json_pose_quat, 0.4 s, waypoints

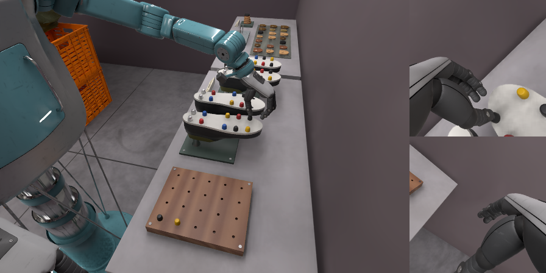R 406 -197 241, 0 0 -100, 100 0 0, 96, tips 15 -12 123, 21 106 124, 4 106 125. L 576 393 135, 0 0 -100, -100 -3 0, 23, tips 16 -27 125, 24 -65 125, 7 -65 125. Base. Camera 627 -218 586, -26 68 -68, 94 34 -1
{"right": {"position": [0.406, -0.197, 0.241], "rotation": [0.000, 0.707, 0.707, 0.001], "gripper": 0.096, "thumb": [0.015, -0.012, 0.123], "index": [0.021, 0.106, 0.124], "middle": [0.004, 0.106, 0.125]}, "left": {"position": [0.576, 0.393, 0.135], "rotation": [0.000, -0.719, 0.695, -0.002], "gripper": 0.023, "thumb": [0.016, -0.027, 0.125], "index": [0.024, -0.065, 0.125], "middle": [0.007, -0.065, 0.125]}, "base": [0.000, 0.000, 0.000]}

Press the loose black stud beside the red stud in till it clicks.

{"right": {"position": [0.407, -0.196, 0.240], "rotation": [0.000, 0.707, 0.707, 0.000]}, "left": {"position": [0.573, 0.396, 0.112], "rotation": [0.000, -0.719, 0.695, 0.001], "gripper": 0.022, "thumb": [0.016, -0.028, 0.125]}}
